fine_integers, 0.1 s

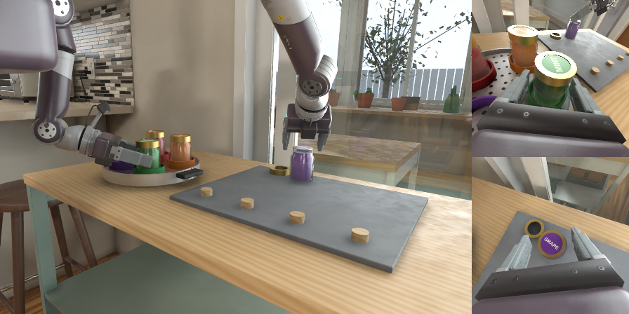R 682 -281 106, 62 31 -73, 44 -90 0, 76. L 468 49 66, 68 -66 -32, -69 -72 1, 76. Base. Camera -83 -546 245, 83 51 -22, 52 -85 2
68171,-28083,10553,-26986,-6239,-10718,7583,46845,4943,6649,20870,-8368,14880,7597,0,0,0

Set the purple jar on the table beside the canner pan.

68159,-28104,7615,-26984,-6236,-10754,7583,46215,5516,7056,20867,-8363,14902,7597,-13,-1,-1
